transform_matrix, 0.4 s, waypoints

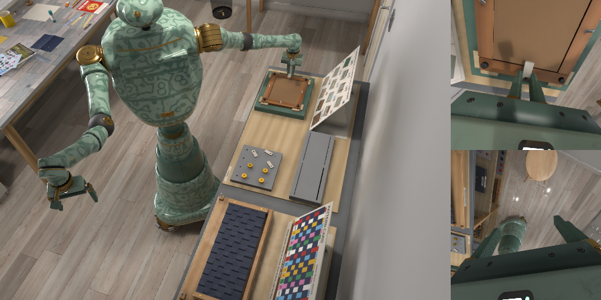R 576 -360 402, 0 1 -100, 0 -100 -1, 110. L -170 708 100, 0 -1 -100, -55 -84 1, 15. Base. Camera 1355 40 1510, -61 10 -79, 24 97 -6
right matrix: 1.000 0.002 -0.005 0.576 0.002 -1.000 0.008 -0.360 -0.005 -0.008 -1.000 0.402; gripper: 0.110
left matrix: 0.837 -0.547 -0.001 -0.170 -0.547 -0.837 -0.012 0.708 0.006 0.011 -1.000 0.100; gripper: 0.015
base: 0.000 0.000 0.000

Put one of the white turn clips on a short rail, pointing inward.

right matrix: 1.000 0.000 0.000 0.575 0.000 -1.000 0.000 -0.360 0.000 0.000 -1.000 0.403
left matrix: 0.838 -0.546 -0.002 -0.174 -0.546 -0.838 -0.012 0.711 0.005 0.011 -1.000 0.094; gripper: 0.008
